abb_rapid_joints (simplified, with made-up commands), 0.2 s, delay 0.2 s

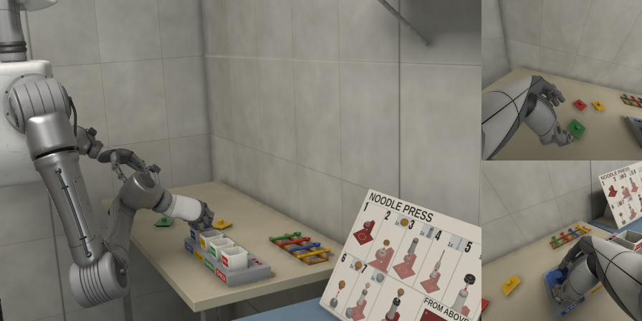R joints 8 19 -60 121 -31 -78 125, 488 -11 93, 45 59 -67, 75 -66 -8, 21, tips 14 23 134, 18 74 134, 7 47 72, -11 44 64. L joints -38 71 -7 135 7 -20 108, 406 366 160, 28 -65 -70, -92 -40 0, 63, tips 12 -11 134, 24 -91 136, 7 -90 135, -11 -91 131. Torso joints 792. Base. Camera -57 -1558 612, 39 89 -21, 91 -41 -6
T_ROB_R: MoveAbsJ [7.5,19.2,-60.0,120.6,-30.8,-78.5,125.1], v10, fine, tool0;
T_ROB_R: g_MoveTo 20.8;
T_ROB_R: Set_thumb [14.1,23.2,133.7];
T_ROB_R: Set_index [17.9,73.5,134.5];
T_ROB_R: Set_middle [7.0,46.9,71.9];
T_ROB_R: Set_ring [-10.6,44.1,64.4];
T_ROB_L: MoveAbsJ [-37.7,71.3,-7.5,134.7,6.8,-19.8,108.0], v10, fine, tool0;
T_ROB_L: g_MoveTo 63.4;
T_ROB_L: Set_thumb [12.1,-10.9,134.2];
T_ROB_L: Set_index [24.5,-90.6,135.7];
T_ROB_L: Set_middle [6.6,-90.3,135.2];
T_ROB_L: Set_ring [-10.9,-91.4,131.4];
Set_torso [791.9];
Set_base [0.0,0.0,0.0];

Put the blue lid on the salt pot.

T_ROB_R: MoveAbsJ [7.6,19.2,-59.9,120.4,-30.6,-78.4,125.1], v10, fine, tool0;
T_ROB_R: g_MoveTo 34.4;
T_ROB_R: Set_thumb [12.9,19.9,134.6];
T_ROB_R: Set_index [14.5,92.6,134.0];
T_ROB_R: Set_middle [7.0,47.3,79.7];
T_ROB_R: Set_ring [-10.6,43.7,70.9];
T_ROB_L: MoveAbsJ [-37.5,71.3,-7.6,134.6,6.9,-19.9,108.0], v10, fine, tool0;
T_ROB_L: g_MoveTo 63.3;
T_ROB_L: Set_thumb [11.9,-11.1,134.2];
T_ROB_L: Set_index [24.4,-90.5,135.7];
T_ROB_L: Set_middle [6.6,-90.1,135.2];
T_ROB_L: Set_ring [-10.9,-91.2,131.5];
Set_base [-0.1,0.1,0.0];
